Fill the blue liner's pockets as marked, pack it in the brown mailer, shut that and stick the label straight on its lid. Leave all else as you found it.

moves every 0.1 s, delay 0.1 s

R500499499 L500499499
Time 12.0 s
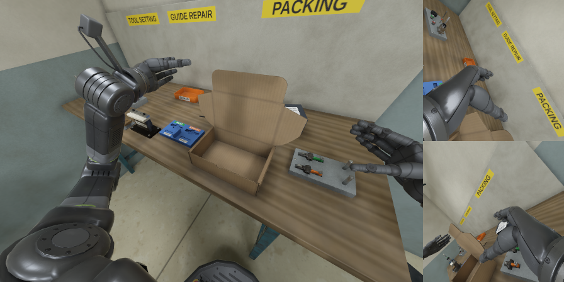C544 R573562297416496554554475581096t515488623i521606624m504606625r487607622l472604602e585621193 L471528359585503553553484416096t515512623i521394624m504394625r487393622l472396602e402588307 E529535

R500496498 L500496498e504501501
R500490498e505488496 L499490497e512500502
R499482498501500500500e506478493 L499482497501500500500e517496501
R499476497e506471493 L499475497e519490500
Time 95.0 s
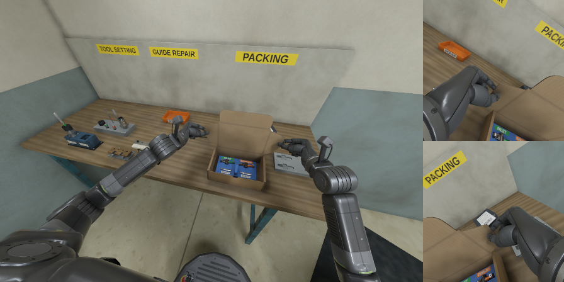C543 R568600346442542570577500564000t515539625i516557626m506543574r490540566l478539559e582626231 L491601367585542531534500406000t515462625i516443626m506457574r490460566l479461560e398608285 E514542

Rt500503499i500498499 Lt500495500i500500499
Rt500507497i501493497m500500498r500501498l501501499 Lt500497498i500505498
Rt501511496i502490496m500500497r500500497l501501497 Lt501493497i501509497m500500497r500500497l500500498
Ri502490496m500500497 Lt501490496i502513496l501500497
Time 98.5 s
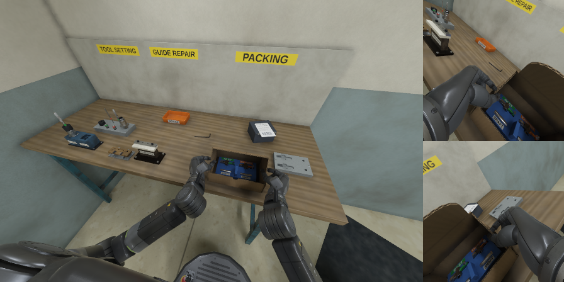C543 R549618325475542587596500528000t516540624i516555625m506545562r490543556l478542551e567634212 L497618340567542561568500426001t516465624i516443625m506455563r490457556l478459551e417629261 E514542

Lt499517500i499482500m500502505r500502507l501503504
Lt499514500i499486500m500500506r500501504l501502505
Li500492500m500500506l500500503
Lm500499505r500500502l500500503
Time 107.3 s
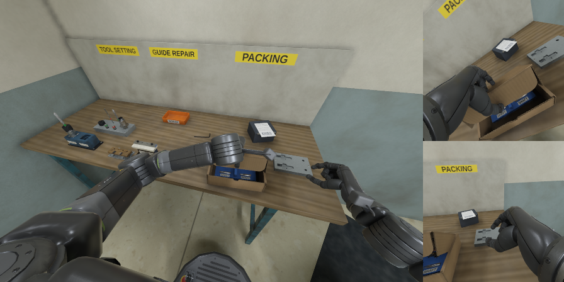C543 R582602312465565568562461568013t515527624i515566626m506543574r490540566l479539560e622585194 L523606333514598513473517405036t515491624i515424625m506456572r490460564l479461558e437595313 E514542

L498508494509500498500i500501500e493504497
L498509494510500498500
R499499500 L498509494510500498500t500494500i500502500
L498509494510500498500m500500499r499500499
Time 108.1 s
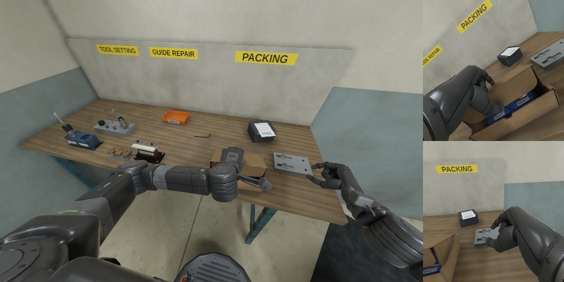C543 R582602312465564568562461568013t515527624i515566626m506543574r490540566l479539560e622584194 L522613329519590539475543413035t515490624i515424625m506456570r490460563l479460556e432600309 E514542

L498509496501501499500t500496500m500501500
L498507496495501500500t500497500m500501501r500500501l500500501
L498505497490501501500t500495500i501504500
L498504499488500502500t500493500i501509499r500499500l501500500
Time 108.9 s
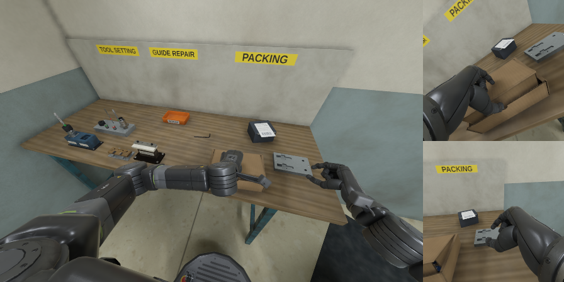C543 R582602312465564568562461568013t515527624i515566626m506543574r490540566l479539560e622585194 L521616327516597519473523406035t515488625i515421626m506457568r490459561l479460555e432600309 E514542

L499503499488500503500t500491499i501511499m500499498r500499498l500499498
L499504500488500503500m500500497r500499498l500499498
L499505500488501503500t500492499i501509499m500500497r500499498
L499506500488500503500t500495500i501507500
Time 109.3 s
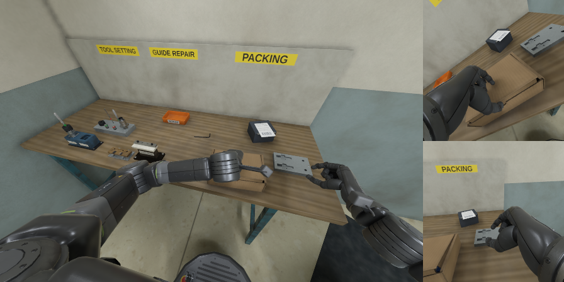C543 R582602312465564568562461568013t515527624i515566626m506543574r490540566l479539560e622585194 L521617326513599505472508404032t515487624i515423625m506456565r490458558l478459553e435600310 E514542

L499507500489500503500t500497500i500505500m500500501r500501500l501501500
L499507500490500503500t500498500i500504500m500500503r500501502l501501502
L499505500493500502500t499503500i499493500m500501509r500502508l501502506
L499504499i499492500
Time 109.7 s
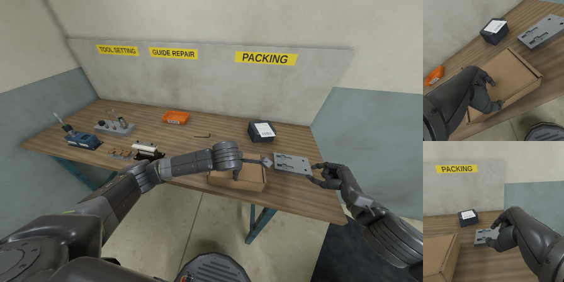C543 R582602312465564568562461568013t515527624i515566626m506543574r490540566l479539560e622585194 L521619326509599492473495404028t515484624i515426625m506457571r490459563l479460557e436600310 E514542

Li500491500m500500506l500501504
L499505500498500501500t500501500i500492500l500500502
Li500492500
Li499492500
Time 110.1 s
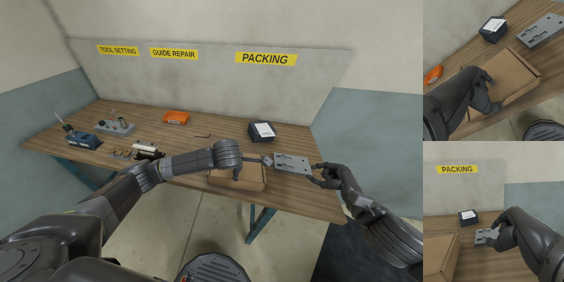C543 R582602312465564568562461568013t515527624i515566626m506543574r490540566l479539560e622585194 L521619326509599491473494404031t515485624i515423624m506456574r490460566l479461560e437600310 E514542

Ri500502500 Li499491501
Rt499492502i500511502m500501507
Rt499478502i502523502m499511531 Li500490501
Rt500469500i506530500m498538547 Li500490501
Rt501470497i505525498m499552541 Li500490501
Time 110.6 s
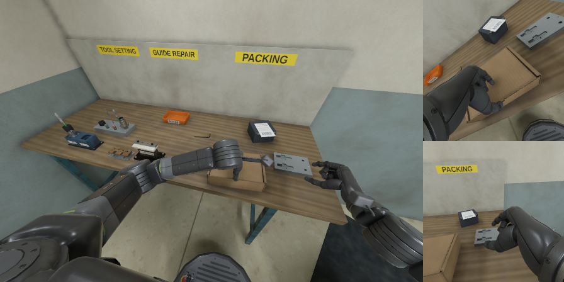C543 R582602312465564568562461568049t514507627i518589628m505554606r490540566l479539560e622585194 L521619325509599491473494404031t515486624i515423625m506456574r490460566l479461560e437600310 E514542

Rt501480496i506517496m501545519 Li500489501
Rm502527502 L499505502
Rm502515499 Li500489501
Rt500499500 Li500489501
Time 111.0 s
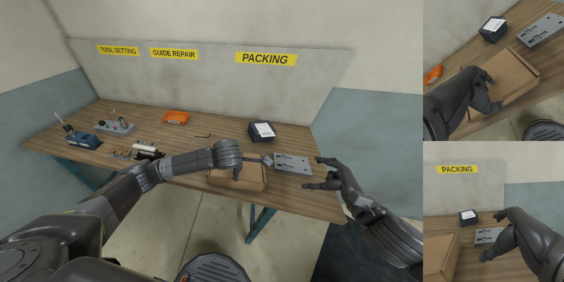C543 R583602312465564568562461568096t515488623i523601626m506602625r490540566l479539560e622585194 L521619325509599492473494404031t515486624i515422625m506456574r490460566l479461560e437600311 E514542

R499500503t500506501i501501499m500496500 L499505502t500498500i500495501
R498500511500497499500t500512501i501496499m500488500 L499497502t500492500i500505500
R496500522500494497500t500514501i500492499m500487500 L499488503t500488500i500512500
R493499535500490495500t500511501i500492499m500487500 L495476506501503499500t500488500i500514499e498486509
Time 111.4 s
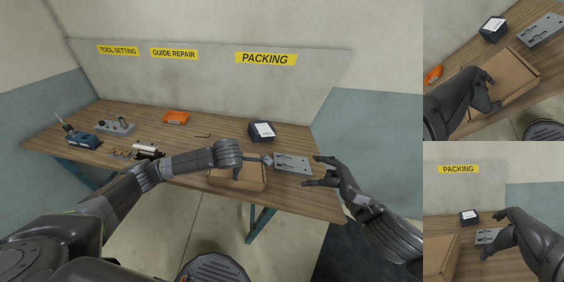C543 R581602317463565566557460572078t515501626i524594625m507593625r490540566l479539560e622586197 L521616325508599491472493404019t515477624i515429626m506456574r490460566l479461560e437599311 E514542

R491498544501487493500i500491499m500488500 L488470508504506498500t500490500i500510499
R489496551501484491500t500504498i500488500m500488500 L475473514508511497500t500497500i500507500
R488496554501483491500t500509499i500487500m500488500 L465482519511516495500t500497500i500504500
R488496555501483491500t500511500i500488500m500495500 L459488523513519494500t500499500i500501500
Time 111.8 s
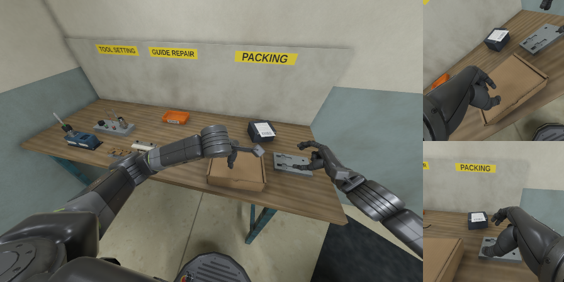C543 R578602335458569559537454581059t515507624i524582625m506579625r490540566l479539560e623588217 L512607331512599500459505409009t515471624i515438626m506456574r490460566l479461560e424593312 E514542

R488497554501483491500t500512500i500495500m500495500 L458490524514520494500t501493498i501506498m500500498r500500499l500500499
R490499550501484491500t500504500i500496500 L461490522513518494500t500498500i500501500m499500500r500501500l501500500
R492502544501486493500t500503500 L464491520512517494500t500498499i500503499m500500499r500500499
R493505538501489494500t500499500i500500501m499500500 L469492518511515495500t500496499i501505499m500500498r500500498l500500498
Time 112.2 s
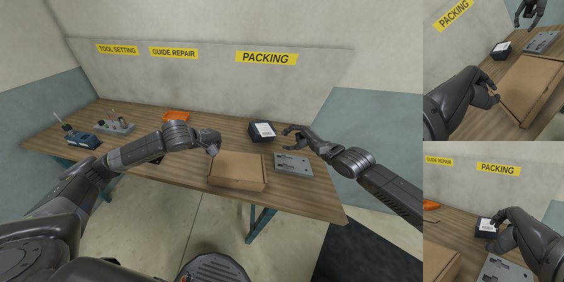C543 R574602356454574549512451586044t516516624i524575625m506575625r490540566l479539560e623578239 L497603341522597513437524426004t515467624i516440625m506456574r490460566l479461559e398589302 E514542

R496508530501492495500t500505500i500498500m500498500r500500499l500500499 L474493515509512496500t500501501i500498501m500500501r500500501l500500501
R498511524500494496500t500503500i500499500m500499500r500501500l501500500 L479494511507510496500r500500501l500500501e472483483
R499513522500495497500t500504500i500497500m500498500 L481495510507509496500i499496501
R497517522501495497500t499500500i500501500m500501500r500500501e479532518 L481495510507509497500
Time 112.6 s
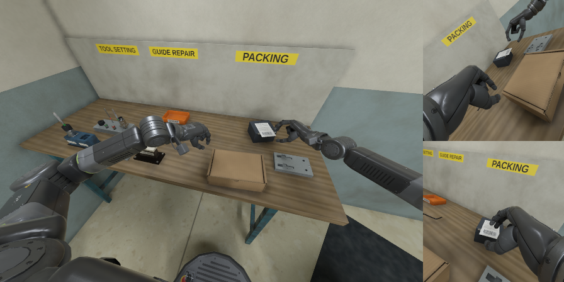C543 R573607369453577544499450587039t516520624i524573626m506573625r490541566l479539560e619571252 L487600348531593521428537442006t515468625i516439626m506456575r490460566l479461560e385582294 E514542

R497526523501495497500i500501500e472543518 L483495510506508497500
R498527522501496497500 L487496508505506498500
R498522517500496498500 L494498503
R499513510
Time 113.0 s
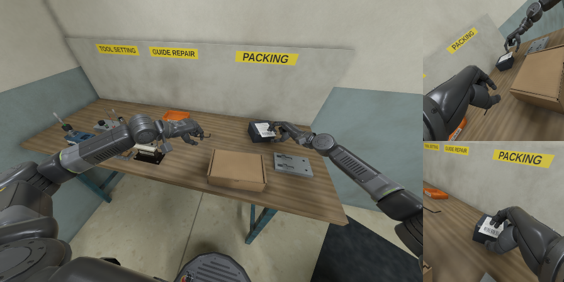C543 R572617376453578541493450587041t515519624i524575626m506575625r490540566l479539560e608586260 L483599351535591524425542449006t515468625i516439625m506456575r490460566l479461560e381578290 E514542

R500505504 L500498498
R501500500501500499500
hold
hold
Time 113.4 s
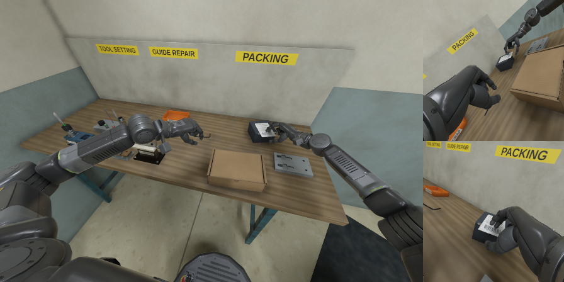C543 R572619378453578541492450586041t515519624i524575626m506575625r490540566l479539560e606587261 L483599351535591524425542449006t515468625i516439625m506456575r490460566l479461560e380578290 E514542

hold
R499499504
R499498509
R499498512
R499499512500501500500
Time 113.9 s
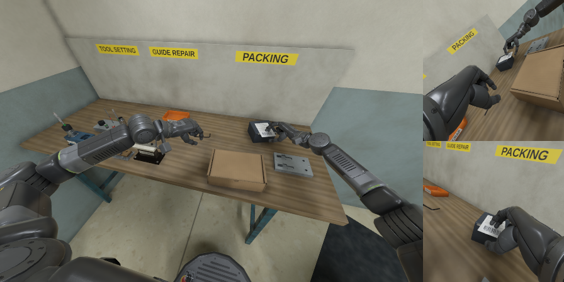C543 R572619380453578541492450586041t515519624i524575626m506575625r490540566l479539560e603588264 L483599351535591524425542449006t515468625i516439625m506456575r490460566l479461560e380578290 E514542

R499499512
R499499510
R499499505
hold
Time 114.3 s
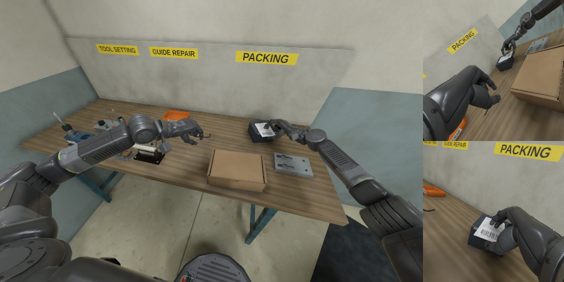C543 R572619385454578541492450586041t515519624i524575626m506575625r490540566l479539560e599587268 L483599351535591524425542449006t515468625i516439625m506456575r490460566l479461560e380578290 E514542

hold
hold
hold
R500497499t500505500i500494500m500495500
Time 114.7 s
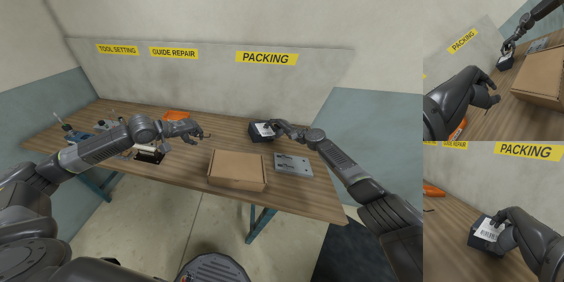C543 R572619385454578541492450586041t515519624i524575626m506575625r490540566l479539560e599587268 L483599351535591524425542449006t515468625i516439625m506456575r490460566l479461560e380578290 E514542

R500496498
R501495498t500505500i500494500m500495500
R501495498t500505500i500494500m500495500
R501495498t500504500i500494500m500495500
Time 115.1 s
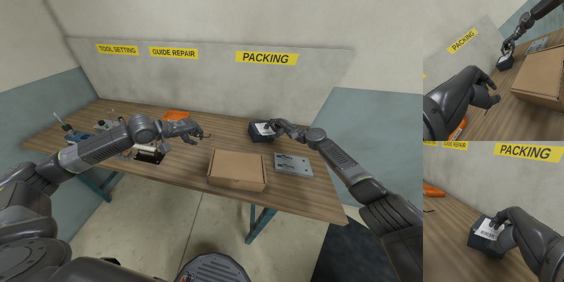C543 R572617385454578541492450586028t515525624i524567626m506568625r490540566l479539560e600587268 L483599351535591524425542449006t515468625i516439625m506456575r490460566l479461560e380578290 E514542

R500495498t500504500i500494500m500495500
R500495498t500505500i500494500m500495500
R500495498t500505500i500494500m500495500
R501496498t500505500i500494500m500495500
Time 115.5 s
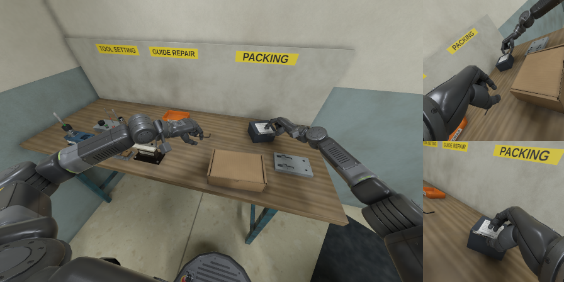C543 R572616385454578541492450586016t515530625i524560626m506562625r490540566l479539560e601586267 L483599351535591524425542449006t515468625i516439625m506456575r490460566l479461560e380578290 E514542

R501495498t500505500i500494500m500495500
R500495498t500505500i500494500m500495500
R500495498t500505500i500494500m500495500
Rt500505500m500495500
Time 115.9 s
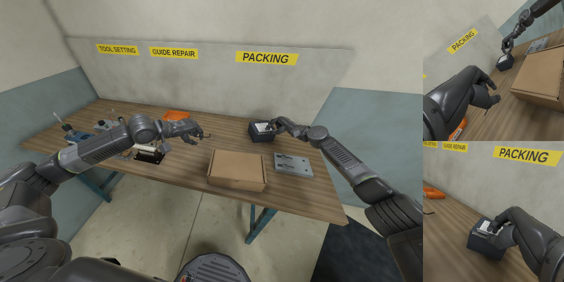C543 R572614385454578541492450586003t515536625i524553626m506556625r490540566l479539560e601585267 L483599351535591524425542449006t515468625i516439625m506456575r490460566l479461560e380578290 E514542

Rt500505500m500495500
Rt500506500m500496500
Rt500504498i499496498m500499499
Rt500507497i498493498m500498498r500500498l500500498
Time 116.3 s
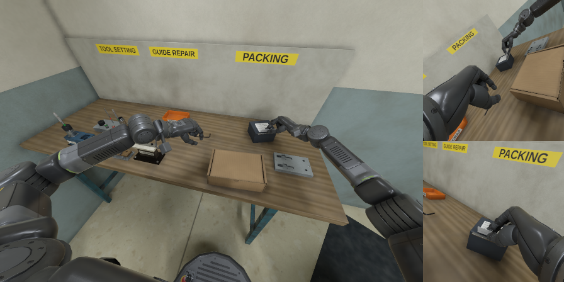C543 R572614385454578541492450586000t515539625i524552626m506552626r490540566l479539560e602585267 L483599351535591524425542449006t515468625i516439625m506456575r490460566l479461560e380578291 E514542

R500499499t501511495i498491497m500496497r500500497l500500497
R500497499t501512496
R500492500r500500497l501500497
R500486502501500500500t501512496i498494498r500500497
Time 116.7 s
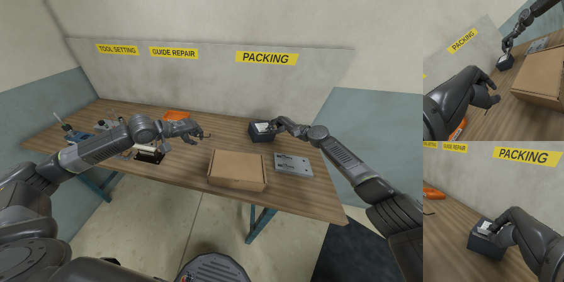C543 R572612385454578542492450586000t515539624i525549625m507551624r491540562l479539556e602585267 L483599351535591524425542449006t515468625i516439625m506456575r490460566l479461560e380578290 E514542

R500483503502500500500l500500498
R500483504502500500500r499500497l500500498
R500481505502500500500l500500498
R500479505503500500500m499496498r500501497l500501498
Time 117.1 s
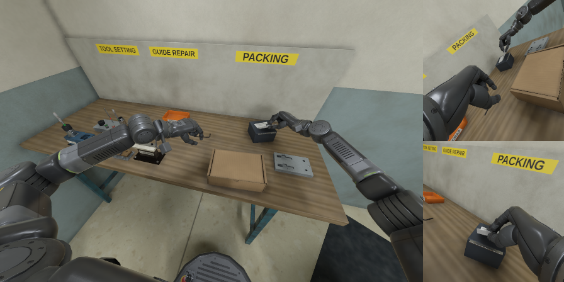C543 R572606387454577543492448585000t515539624i524549625m507552625r490540560l479539554e602582269 L483599351535591524425542449006t515468625i516439625m506456575r490460566l479461560e380578290 E514542

R500478503504500501500e502491503
R499476499504500501500e505492499
R498475492506500500500t502512496r499501498l500501499e512494491
R495477485507501500500
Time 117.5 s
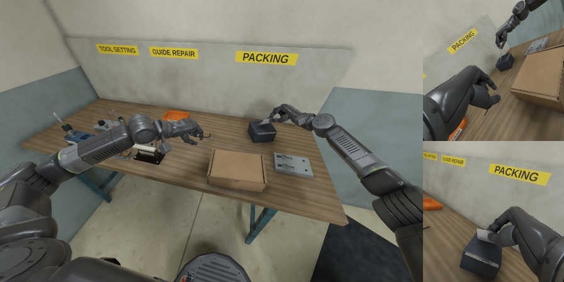C543 R571597387453574548493443582000t515539624i524549625m506552625r490541557l479540552e604579267 L483599351535591524425542449006t515468625i516439625m506456575r490460566l479461560e380578290 E514542

R492485483505502501500
R490493485r500502499l500501499
R490499488501501500500
R490500489501502500500
